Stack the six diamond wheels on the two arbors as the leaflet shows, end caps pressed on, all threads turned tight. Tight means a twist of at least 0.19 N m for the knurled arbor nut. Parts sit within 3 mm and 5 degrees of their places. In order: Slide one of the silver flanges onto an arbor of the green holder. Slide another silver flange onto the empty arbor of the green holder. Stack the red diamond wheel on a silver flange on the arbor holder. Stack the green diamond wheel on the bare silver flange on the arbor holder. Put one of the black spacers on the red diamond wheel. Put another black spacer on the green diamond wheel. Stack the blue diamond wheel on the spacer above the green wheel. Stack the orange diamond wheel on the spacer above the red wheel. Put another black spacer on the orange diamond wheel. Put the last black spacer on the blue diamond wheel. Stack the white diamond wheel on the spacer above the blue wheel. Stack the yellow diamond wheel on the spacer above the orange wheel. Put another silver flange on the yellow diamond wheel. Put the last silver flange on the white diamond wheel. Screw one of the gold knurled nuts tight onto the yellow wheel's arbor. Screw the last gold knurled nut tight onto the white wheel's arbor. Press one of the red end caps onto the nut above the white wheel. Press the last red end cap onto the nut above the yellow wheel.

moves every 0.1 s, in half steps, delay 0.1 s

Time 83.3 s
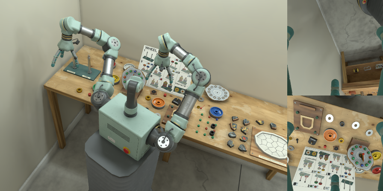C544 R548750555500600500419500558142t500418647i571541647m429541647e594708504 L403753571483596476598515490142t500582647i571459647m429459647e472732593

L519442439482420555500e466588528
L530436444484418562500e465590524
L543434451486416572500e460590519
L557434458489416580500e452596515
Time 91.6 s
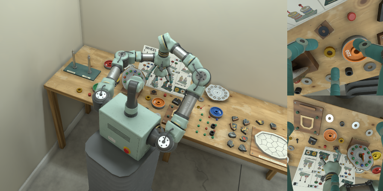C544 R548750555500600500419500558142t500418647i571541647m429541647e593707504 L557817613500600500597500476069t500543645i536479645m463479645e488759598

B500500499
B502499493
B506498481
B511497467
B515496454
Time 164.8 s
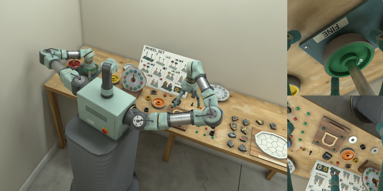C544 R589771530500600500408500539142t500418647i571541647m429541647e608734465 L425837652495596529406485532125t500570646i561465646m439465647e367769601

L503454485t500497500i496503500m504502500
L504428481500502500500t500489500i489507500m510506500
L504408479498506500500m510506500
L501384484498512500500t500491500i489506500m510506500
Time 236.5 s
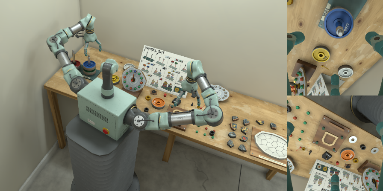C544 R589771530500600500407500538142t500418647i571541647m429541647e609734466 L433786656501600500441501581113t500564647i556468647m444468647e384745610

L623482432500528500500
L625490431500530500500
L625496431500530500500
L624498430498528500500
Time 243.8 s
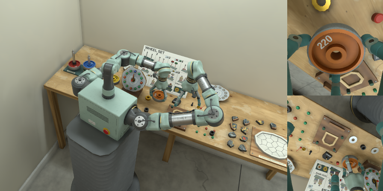C544 R590771530500600500407500538142t500418647i571541647m429541647e609734466 L558822590500600500545500590093t500556647i547475647m453475647e489760607

L428380535500470500500
L410394541500468502500
L399406547500466502500
L390418551500464500500e402462541
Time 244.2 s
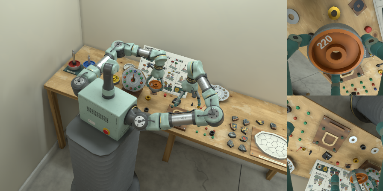C544 R590771530500600500407500538142t500418647i571541647m429541647e609734466 L548802595500600500530500595093t500556647i547475647m453474647e479747612

L385428556500464500500
L381438557500462500500
L380446559500462500500
L376452560500462500500
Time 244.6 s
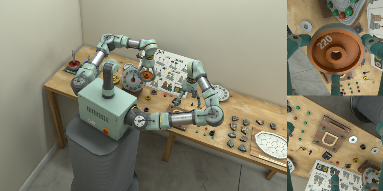C544 R590771530500600500407500538142t500418647i571541647m429541647e609734466 L530790604500600500510500600093t500556647i547475647m453474647e462741618

L374458561500462502500i476510496
L372466561500462502500
L372472561498462502500
L370480562498462500500
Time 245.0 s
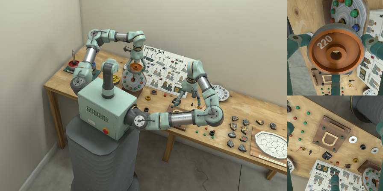C544 R590771530500600500407500538142t500418647i571541647m429541647e609734466 L511783614500600500488500599093t500556647i547475647m453474647e442738622

L370486562500462500500
L370490563500462500500
L370494563500462500500
L370494563500462500500
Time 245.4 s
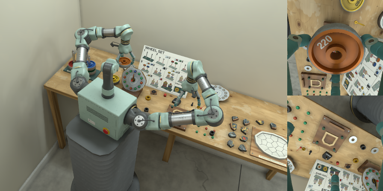C544 R590771530500600500407500538142t500418647i571541647m429541647e609734466 L490781625500600499467501594093t500556647i547475647m453474647e421739621

L370496562500462502500
L372496561500462502500
L372496561500462502500
L372496561500462500500
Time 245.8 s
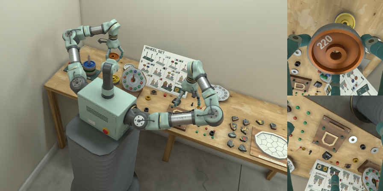C544 R590771530500600500407500538142t500418647i571541647m429541647e609734466 L469781635500600499447501585093t500556647i547475647m453474647e403740618

L370496562500462500500
L372496561502462500500
L372498563502462502500i475509496m525509496
L372498563500462502500
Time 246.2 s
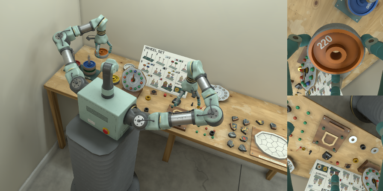C544 R589771530500600500407500538142t500418647i571541647m429541647e609734466 L448781646501600499430501572093t500556647i547475647m453474647e389743612

L372498561500462502500
L372500561500462502500
L373504559500462502500
L381512555500464502500
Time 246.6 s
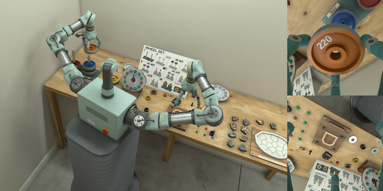C544 R589771530500600500407500538142t500418647i571541647m429541647e609734466 L427781657501600499417501555093t500556647i547474647m453474647e381745608

L396520548500468502500
L422526537502476502500
L450528523502482502500
L474522512
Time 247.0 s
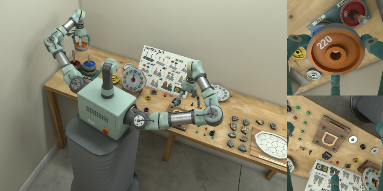C544 R589771530500600500407500538142t500418647i571541647m429541647e609734466 L409785665500600499408501539093t500556647i547474647m453474647e378747606

L490514502
L498506498
hold
hold
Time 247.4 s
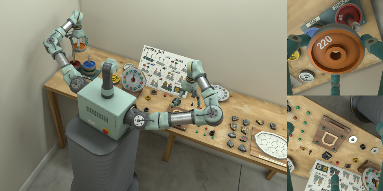C544 R589771530500600500407500538142t500418647i571541647m429541647e609734466 L406788667500600500406500535093t500556647i547474647m453474647e377749606

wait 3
L503494495
L505494493
hold
hold
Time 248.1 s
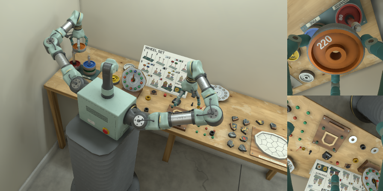C544 R589771530500600500407500538142t500418647i571541647m429541647e609734466 L406789667500600500406500535093t500556647i547474647m453474647e377749606

L501494496
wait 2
L486500503
L471504508
L454510514
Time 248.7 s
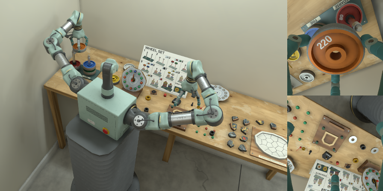C544 R589771530500600500407500538142t500418647i571541647m429541647e609734466 L406789667500600500406500535093t500556647i547474647m453474647e377749606

L446514515
L442516516
L444518516
L457522511
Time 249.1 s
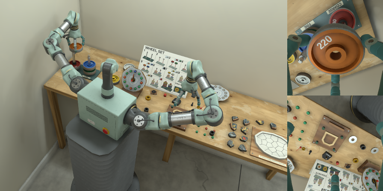C544 R589771530500600500407500538142t500418647i571541647m429541647e609734466 L398791670500600500406500535093t500556647i547474647m453474647e376750605

L475526505
L490528500
L498526498
L499522496m526509496
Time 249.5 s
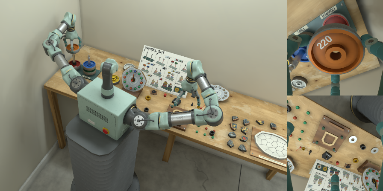C544 R589771530500600500407500538142t500418647i571541647m429541647e609734466 L392796672500600500406500535093t500556647i547474647m453474647e375753605

L501516496
L501510496
hold
hold
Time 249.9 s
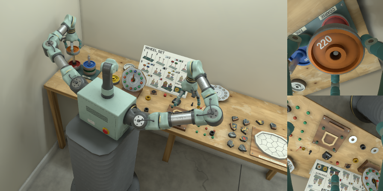C544 R589771530500600500407500538142t500418647i571541647m429541647e609734466 L392800672500600500406500535093t500555647i547474647m453473647e375754605

hold
hold
L501510496
L501526496
L501548496
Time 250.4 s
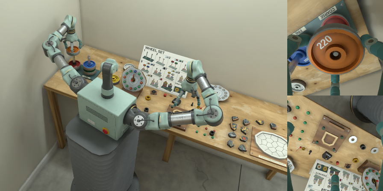C544 R589771530500600500407500538142t500418647i571541647m429541647e609734466 L392801672500600500406500535093t500555647i547474646m453473647e374755605

L502560498i474509496
L502566498
L501568496
L501566496
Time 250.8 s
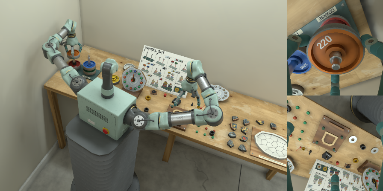C544 R589771530500600500407500538142t500418647i571541647m429541647e609734466 L392810672500600500406500535093t500555647i547474646m453473647e373759604

L501560496
L501546496
L501532496t500490500i481507498m519507498
L502516498t500497500i493502500m507502500
